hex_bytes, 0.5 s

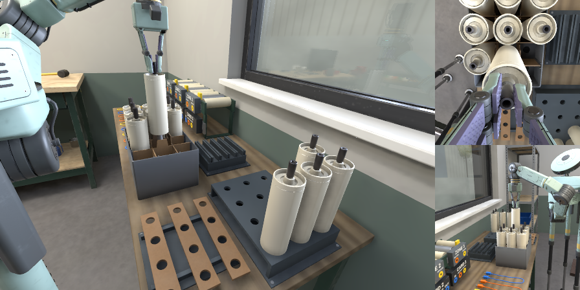R -182 65 635, -1 100 1, 90 0 44, 13. Base. Camera 403, 2 44 90, 100 -5 0

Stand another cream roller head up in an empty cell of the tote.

7E48098E9800800800FFF800800800
